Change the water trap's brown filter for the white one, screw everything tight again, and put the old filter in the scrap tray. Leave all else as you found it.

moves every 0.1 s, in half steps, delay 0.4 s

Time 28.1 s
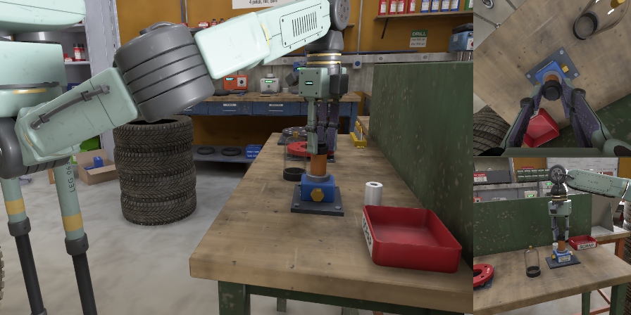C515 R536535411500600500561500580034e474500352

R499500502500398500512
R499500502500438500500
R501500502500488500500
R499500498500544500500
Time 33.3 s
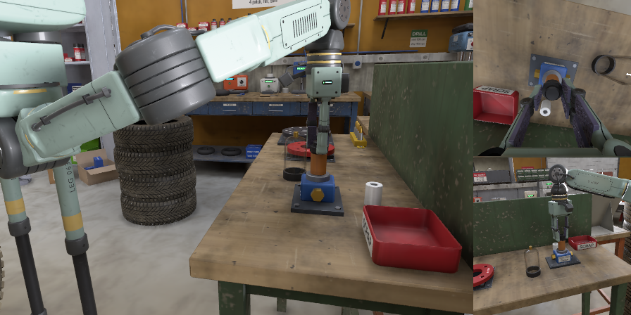C515 R536535411500600500485500599034e474501351

hold
hold
R500500500500542500500
R500500500500584500500
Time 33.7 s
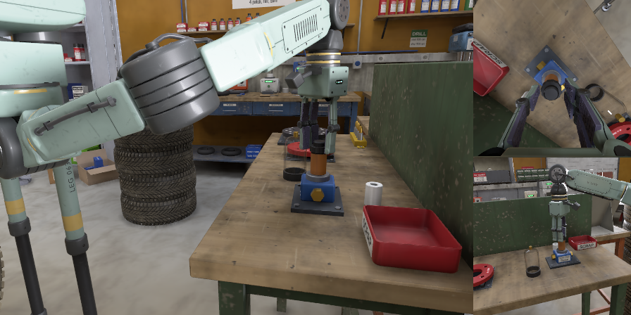C515 R536535412500600500447500585046e474503352

R499498498500600500500
R500498500500602500500
R500500500500604500500
R500500500500602500500
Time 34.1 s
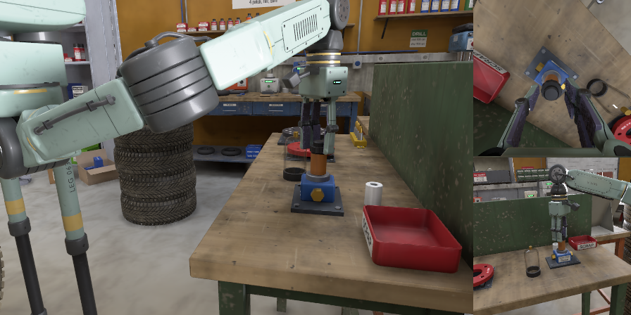C515 R536535412500600500475500597046e474501352

R500500500500602500500
R500500500500602500500
R500500500502602499500
R500500500500602500500
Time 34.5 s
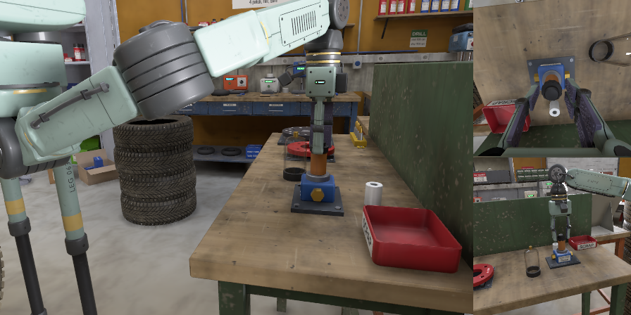C515 R536534412500600500549500587046e473497352

R500500500500604500500
R500500500500602500500
R500500500500600500500
R500500500500604500500e496494501
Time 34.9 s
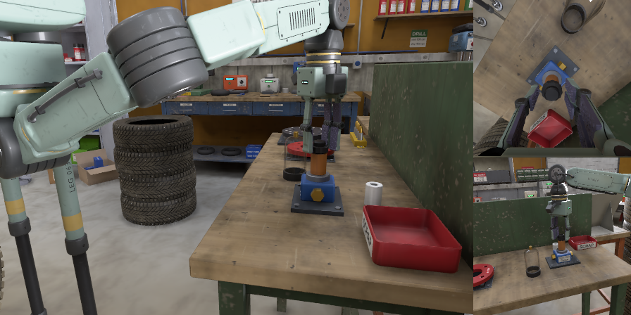C515 R536534412500600500596500528046e471493352

R500500500500602500500
R500500500500602500500e498496499
R500498500499602498500e501506496
R500500500499604498500
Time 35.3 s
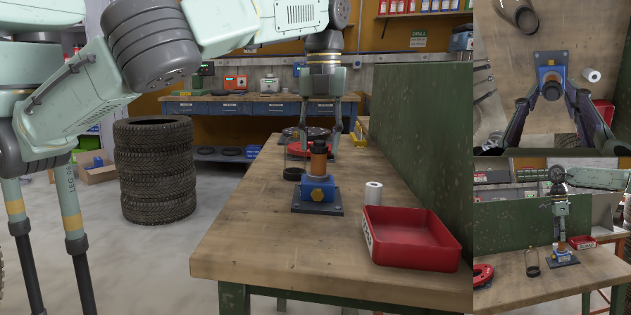C515 R536534412500600500589500454046e470490353

R499502498500604500500e498496501
R500498500500604500500e502504499
R500500500500602500500
R500502500500602500500e500502500
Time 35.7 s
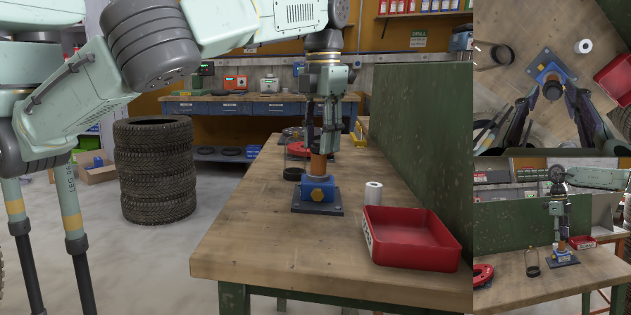C515 R536535412500600500532500405046e469490353

R500500500500604500500e502504499
R500500500500596500483
R500500500500560500500
R500500500500510500500
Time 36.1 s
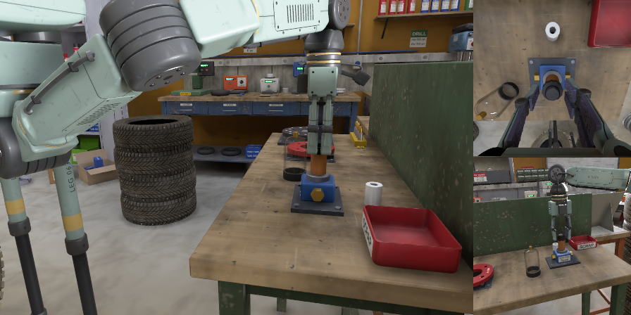C515 R536534412500600500458500409046e469490353

R500500500500454500500
R500500500500410500500
R500500500500392500500
R500500500500390500494
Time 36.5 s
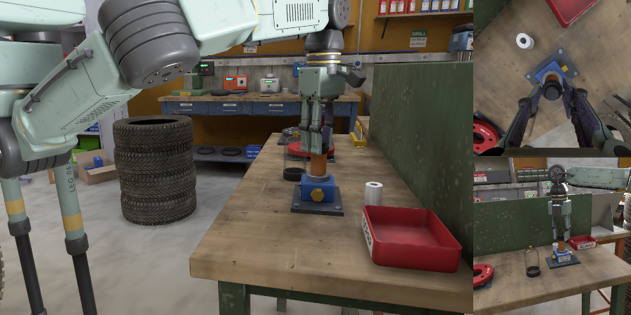C515 R536535412500600500424500435035e469489353

R500500500500388500500
R500500500500390500500
R501500502500390500500
R501500502500388500500
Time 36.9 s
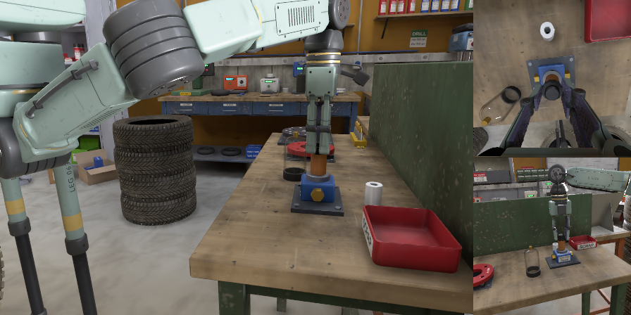C515 R535535412500600500487500401034e471493352

R501500502500386500500
R501500502500386500500
R501500502501390502500e503502503
R501500502501388502500
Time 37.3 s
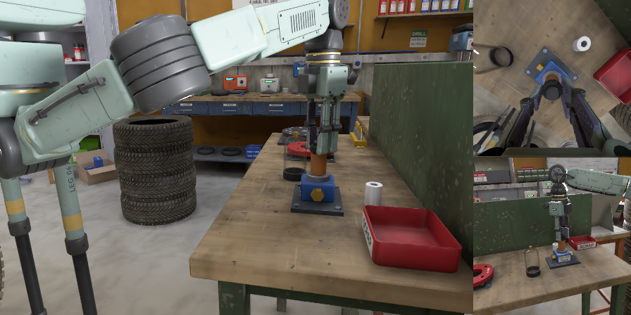C515 R535534411500600500564500423034e473498351

R501500502500388500500
R501500502501388502500e498498501
R499500502501386502500e496488501
R499500502500390500500
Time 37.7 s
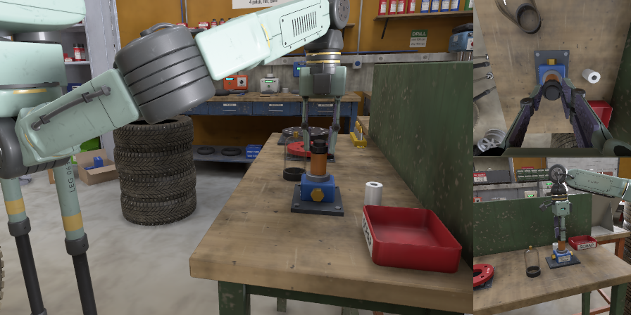C515 R536534411500600499600500496034e473499352

R499500502501390502500
R499500502501390502500e499494502
R499500502501388502500
R499500502500388500500
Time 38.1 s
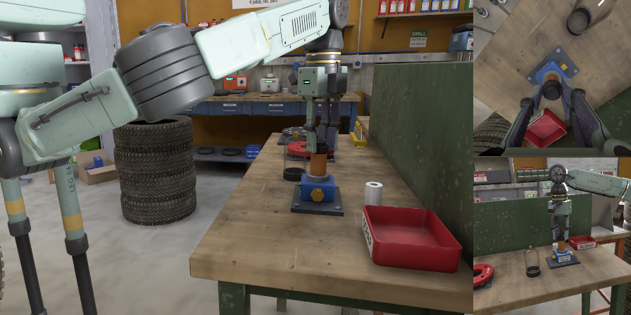C515 R536534411501600500570500572034e473499351

R499500502500388500500
R499500502500396500512
R498500501500438500500
R498500501498488501500
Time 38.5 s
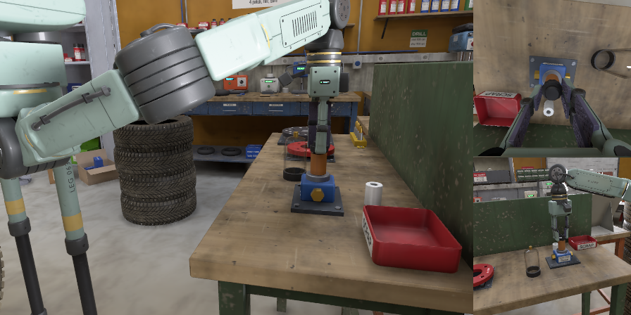C515 R536534411501600500495500600034e474500351

R500500500498544501500
R500500500500588500500
R500498500500608500500
R500498500502612499500
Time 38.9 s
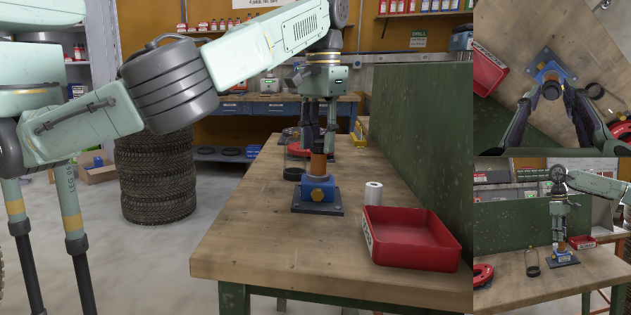C515 R536534412500600500450500587047e474502352

R500500500500612500500
R499500498500610500500
R500500500500612500500e490474501
R500500500500610500500
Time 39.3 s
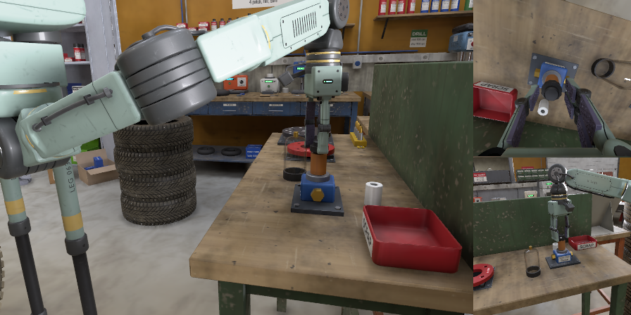C515 R536534412500600500521500598046e473499352

R500500500502610499500
R500500500502610499500
R500500500500612500500
R500500500500610500500
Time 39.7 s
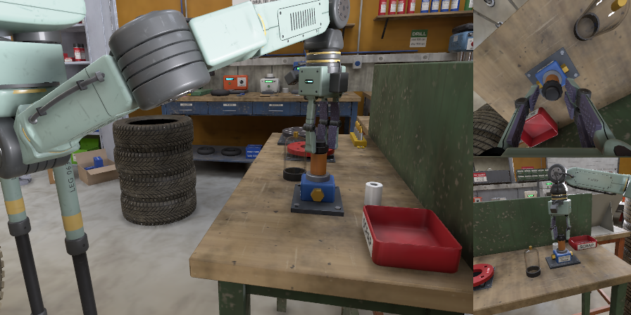C515 R536534412500600499586500551046e471494352

R500500500500610500500e498496501
R500500500500610500500
R500500500500612500500e501508498
R500498500500610500500
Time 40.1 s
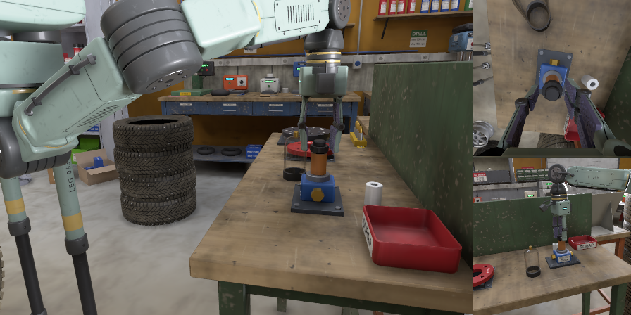C515 R536534412500600500596500471046e469489353

R500500500500610500500e498498501
R500500500499610498500e502504499
R500502500500612500500
R500500500500612500500e504506499
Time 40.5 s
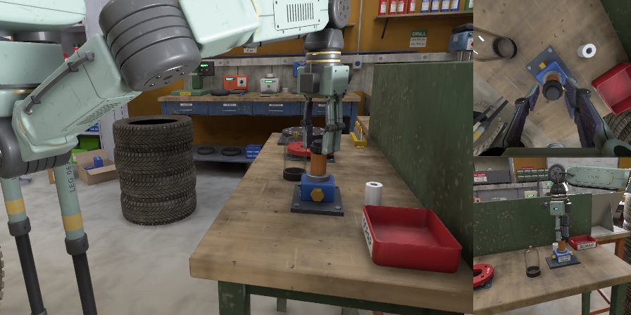C515 R535534412500600500544500410046e469490353

R500498500500612500500
R500502500500612500500e498496501
R499500498500612500500e502504499
R500500500500604500500
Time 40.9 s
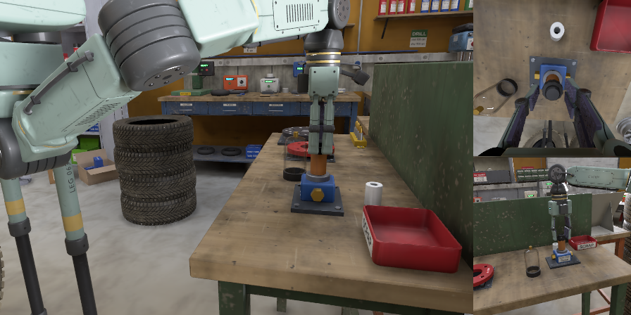C515 R536534412500600500463500407046e469490352

R500500500500566500500
R500498500500524500500
hold
R502500499500498500482
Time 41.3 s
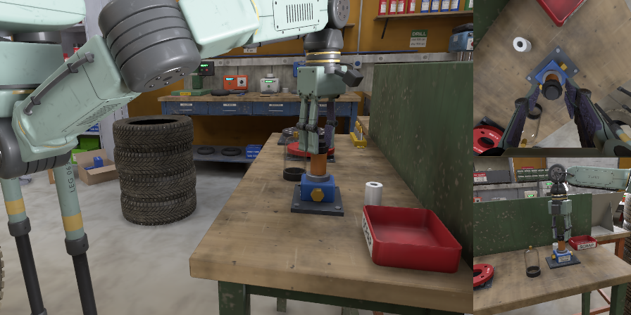C515 R536534412500600500407500462046e469490352

hold
hold
hold
hold
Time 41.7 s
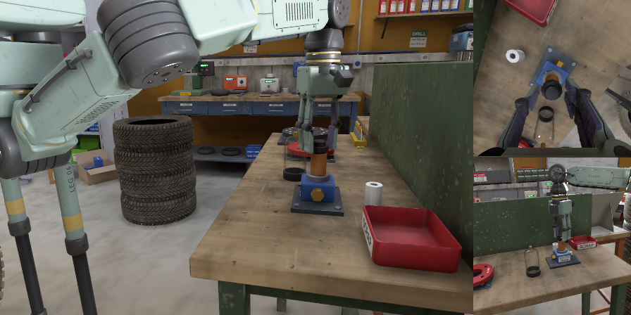C515 R536534412500600500404500472046e469489353

hold
hold
hold
hold
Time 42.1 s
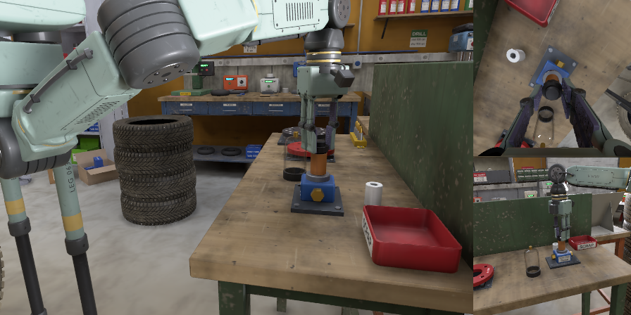C515 R536534412500600500404500472035e469489353

hold
R498500501500454500500
R498500501500408500500
R500500500500390500500
R500500500500390500500
R500500500500390500500
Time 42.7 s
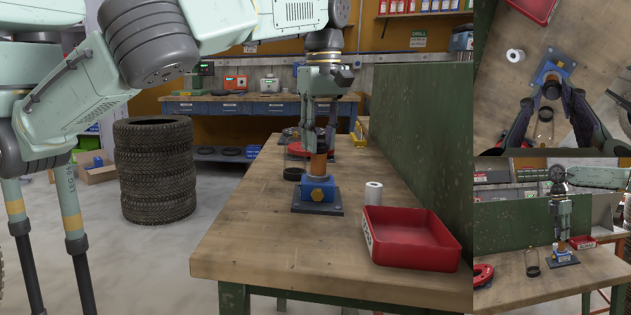C515 R536534412500600500405500468034e469489353

R500500500500388500500
R500500500500390500500
R500500500500388500500
R500500500500388500500e510526499
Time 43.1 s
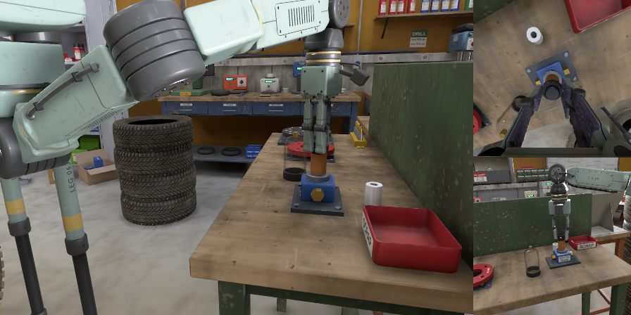C515 R536534412500600500458500409034e471494352

R500500500500388500500
R501500502500388500500e501496502
R501500502500390500500
R501500502500388500500
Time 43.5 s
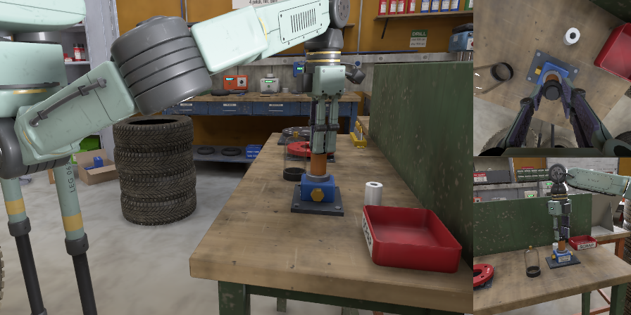C515 R536534412500600500538500407034e473499352

R501500502500388500500e501500502
R501500502500390500500e496490501
R501500502500388500500
R501500502500388500500
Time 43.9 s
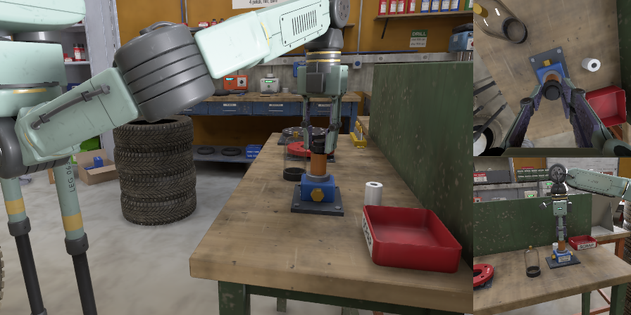C515 R536534411500600500594500466034e474500352

R501498502500390500500e498494501
R501498502500390500500
R499496502500390500500
R499496502501388502500e503502503
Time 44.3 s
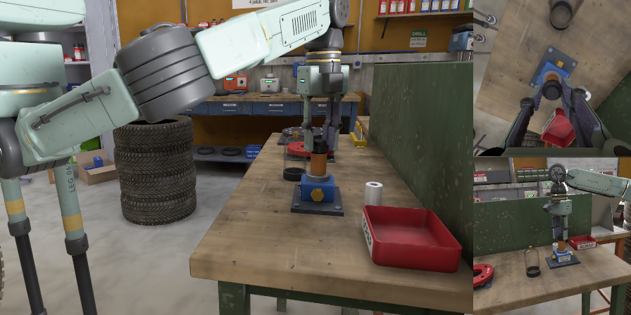C515 R536534411500600500588500547034e474500352

R499494502501388502500e495484503
R501494502500390500500
R498496501500396500500
R500500500500434500500
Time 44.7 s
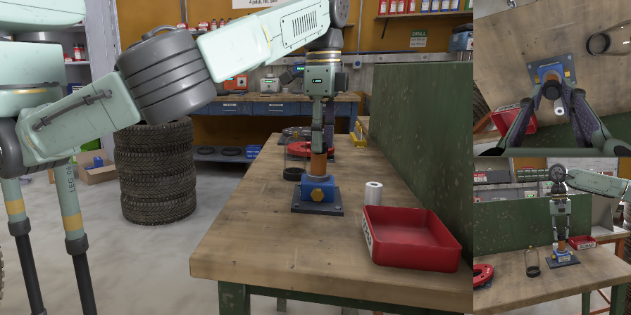C515 R536534411500600500525500597034e474500352

hold
hold
hold
hold
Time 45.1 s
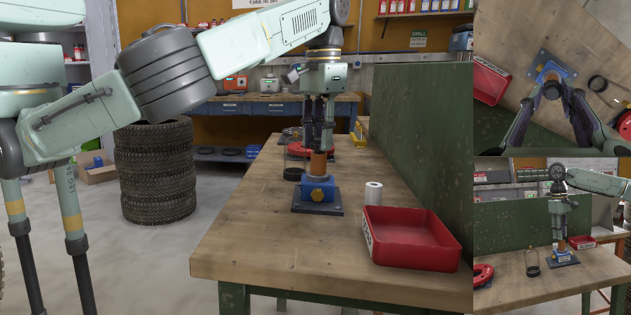C515 R536533412500600500451500587034e474500352

R498486499500510500500
R496472493500524500500
R488472472500552500500
R480484447500578500500
R473510429502598499500
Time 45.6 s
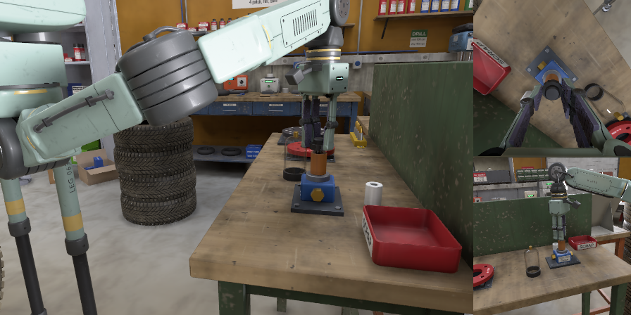C515 R536533412500600500448501585034e474500352

R469534421500608500500
R469552423501612502500e445498434
R473560429501616502500
R474568432502618499500
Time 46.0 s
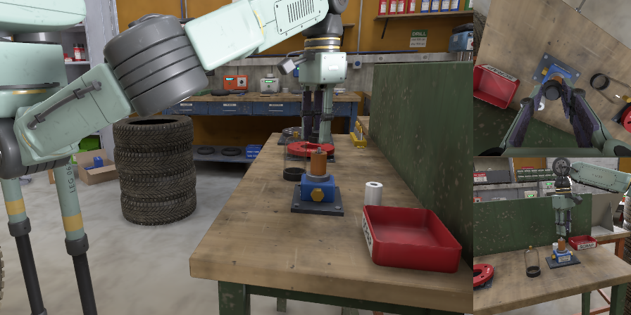C515 R532528404501600500491501600034e467496344

R476572442502612499500
R482572455500602500500
R487570468500592500500
R493558483500568500500
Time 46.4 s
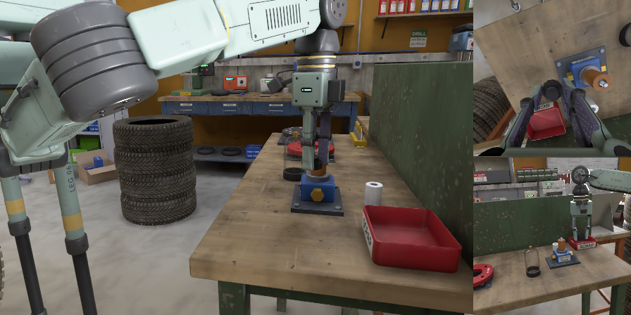C515 R526540388500600500569500572034e455497331

R498544492500544500500
R499530498500520500500
R498520501500506500518
R500510500
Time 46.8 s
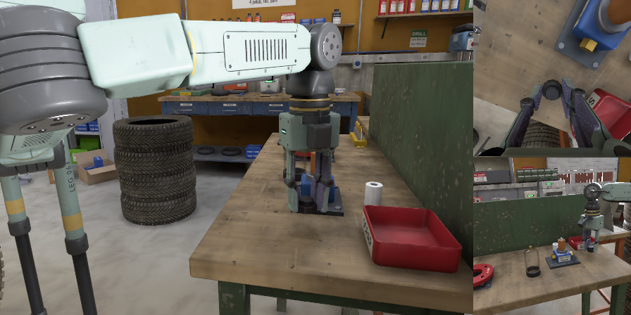C515 R522556379500600500600500509034e449499325

hold
hold
hold
hold
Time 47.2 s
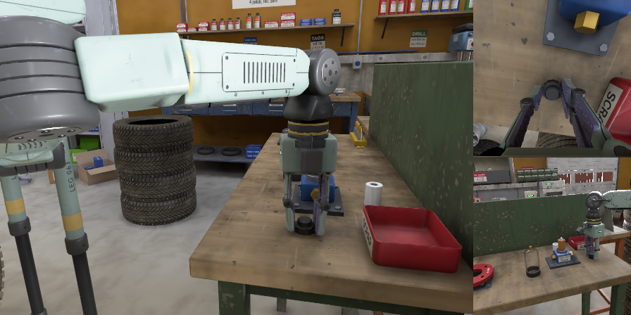C515 R522562378500600500600500494038e449501325

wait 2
R500484500500512500500
R501466502500528500500
R503438512500550494500e496478507
R508416523500570485500e496478507
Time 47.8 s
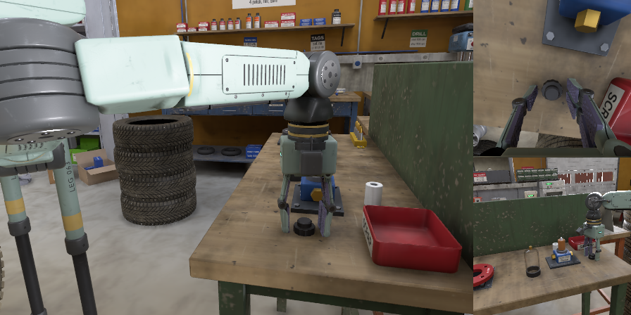C515 R522562378500600500600500495052e449501325

R515410540503584481500e508482514
R524410560506592478500e526486526
R530422575509590479500e537484538
R533432584513592478500e543484546
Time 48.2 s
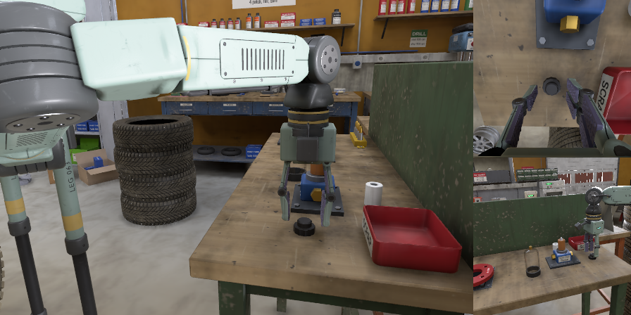C515 R523552380503600500595497468052e449496326

R534448588517588477500e546490550
R534464590519584476500e549498551
R527500571519572478500e534504536
R519536549518558481500
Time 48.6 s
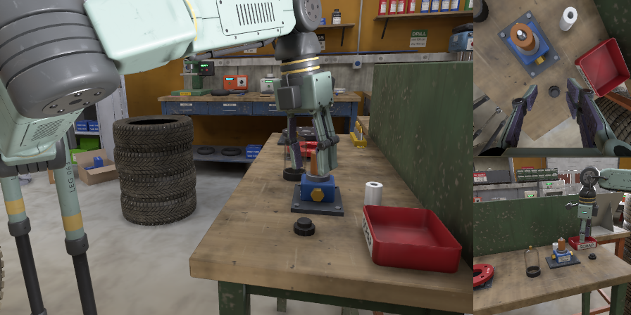C515 R528534393518598497553488416052e456492334

R510564522511534489500
R502574508
R500558500
R500536500500498500476
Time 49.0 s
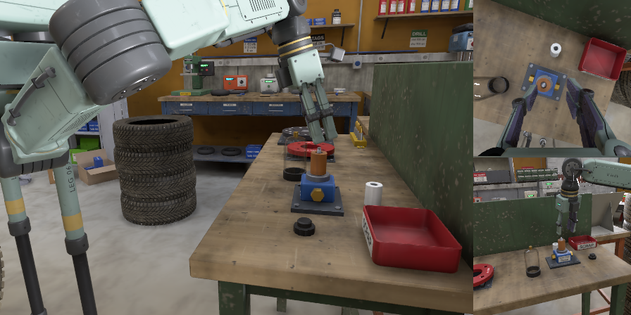C515 R534530410532595495496496400052e463493342

R500516500
hold
hold
hold
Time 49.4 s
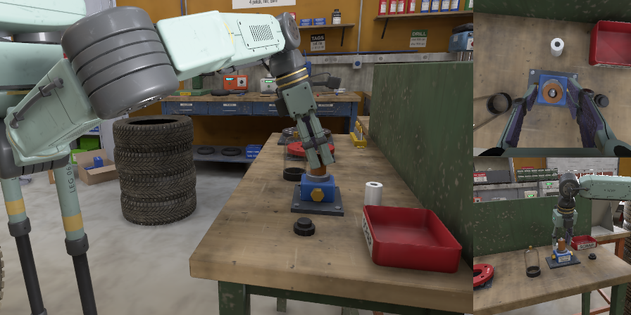C515 R535543412535594495486500401052e464497340

hold
hold
R500500500500500500496
hold
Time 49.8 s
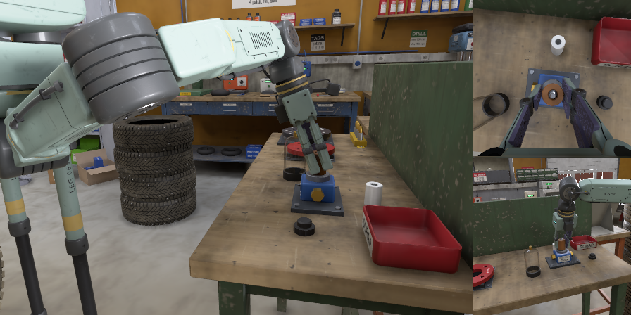C515 R535544412535594495487500401032e464498340

hold
hold
hold
R500486500
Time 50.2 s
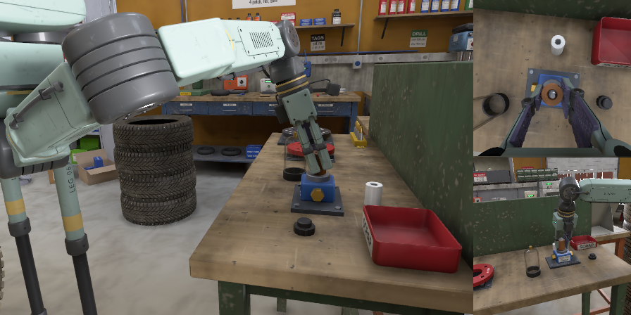C515 R535544412535594495487500401031e464498340

R500468500
R500446500
R502432499
R504434491500502500500
R511448478
R524470450500504500500
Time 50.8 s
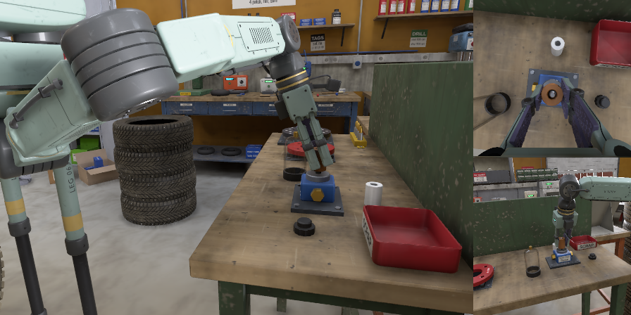C515 R535539412535594495487500401031e464495341

R535492422500504500500
R543512406500506500500
R543522406500506500500
R542528410
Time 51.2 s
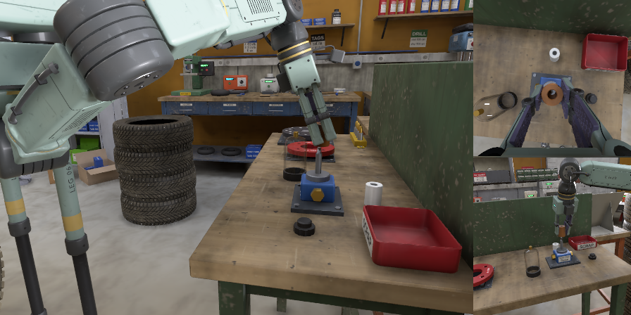C515 R537527409535594495486500401031e462491341

R542534410500504500500
R542540410499506498500
R538542417499506498500e497534480
R533542431498504499500e498532484
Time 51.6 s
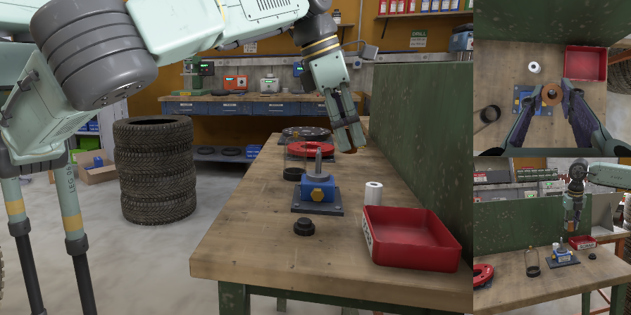C515 R546529389534594494482500402031e458495335

R525540446498504501500e501528489
R514532467e498516492
R506522484499502498500e498512494
R503512495e499506496
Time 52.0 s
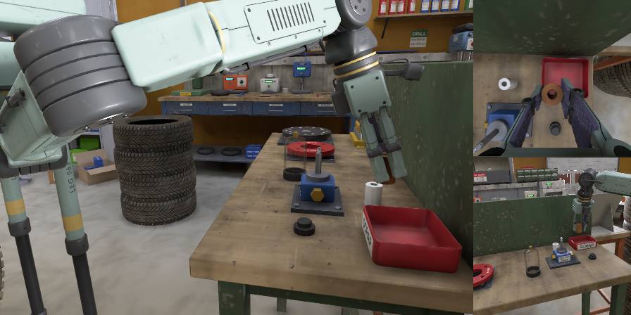C515 R555538370534594493479500402031e458502331

hold
hold
hold
hold
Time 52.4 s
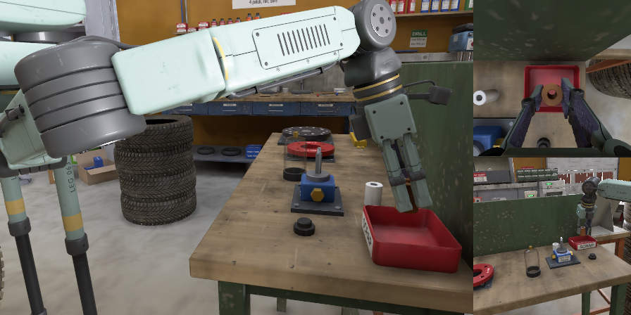C515 R557544364534594492477500403031e457505329

R500510500
R499524502
R501542504
R501552504
